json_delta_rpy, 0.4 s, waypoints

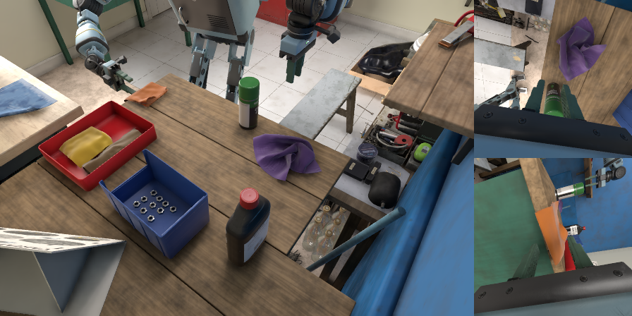R 463 -143 0, 26 96 -7, 2 7 100, 52. L 509 500 234, 1 0 -100, 97 -26 1, 31. Base. Camera 1273 636 750, -61 -25 -75, -37 93 -1

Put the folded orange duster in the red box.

{"right": {"position": {"x": 4.6, "y": 19.9, "z": 0.3}, "rotation": {"roll": 3.2, "pitch": -0.5, "yaw": 0.1}}, "left": {"position": {"x": 0.1, "y": -0.2, "z": -0.1}}, "base": {"forward": 0.0, "left": -0.1, "turn_left": 0.0}}
